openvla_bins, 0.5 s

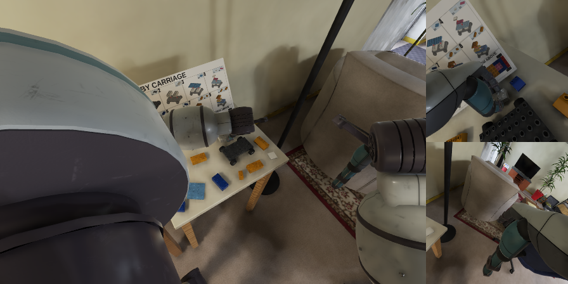R 380 75 511, 0 60 80, 85 -42 31, 119, tips 21 -14 152, 30 130 154, 6 130 155. L 61 -33 870, -1 58 82, 41 75 -52, 26, tips 21 -35 153, 30 -81 154, 6 -82 154. Base. Head 58 53. Camera 1454, 0 -60 -80

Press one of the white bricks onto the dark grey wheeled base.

128 128 128 128 128 128 255 128 128 128 128 128 128 128 128 128 129 116 107 128 149 156 23 128 128 128 128 128 128 128 128 128 128 128 128 128 128
